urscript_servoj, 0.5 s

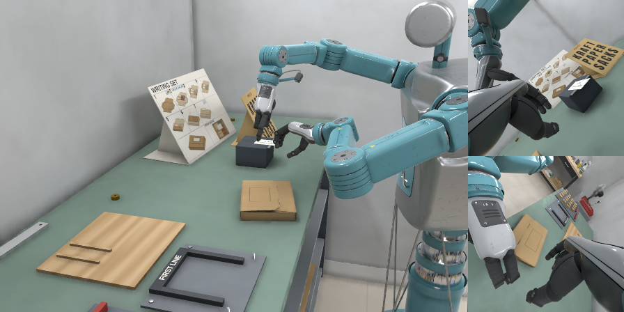R joints 114 11 -96 69 108 -67 -27, 569 11 177, 11 -22 -97, 16 97 -20, 49, tips 15 3 124, 15 91 126, 6 44 74. L joints 79 30 -88 127 0 -71 80, 501 -21 108, 51 -28 -82, -73 37 -58, 30, tips 15 -24 124, 21 -70 125, 4 -70 125. Torso joints 257. Base. Camera 430 1319 583, 16 -92 -35, -99 -17 -1
servoj([1.9977, 0.1866, -1.6671, 1.1959, 1.8910, -1.1645, -0.4748]) # right
rq_move(124) # right
set_thumb([0.015, 0.003, 0.124]) # right
set_index([0.015, 0.091, 0.126]) # right
set_middle([0.006, 0.044, 0.074]) # right
servoj([1.3719, 0.5178, -1.5376, 2.2234, 0.0066, -1.2418, 1.3947]) # left
rq_move(174) # left
set_thumb([0.015, -0.024, 0.124]) # left
set_index([0.021, -0.070, 0.125]) # left
set_middle([0.004, -0.070, 0.125]) # left
set_torso([0.257])
set_base([0.000, 0.000, 0.0000])

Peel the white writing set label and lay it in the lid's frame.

servoj([1.9980, 0.1875, -1.6666, 1.1974, 1.8911, -1.1640, -0.4742]) # right
rq_move(125) # right
servoj([1.2050, 0.0210, -1.6671, 1.9014, -0.5163, -1.6555, 1.4943]) # left
rq_move(175) # left
set_thumb([0.014, -0.024, 0.124]) # left
set_middle([0.005, -0.069, 0.125]) # left
set_base([0.000, 0.000, 0.0001])
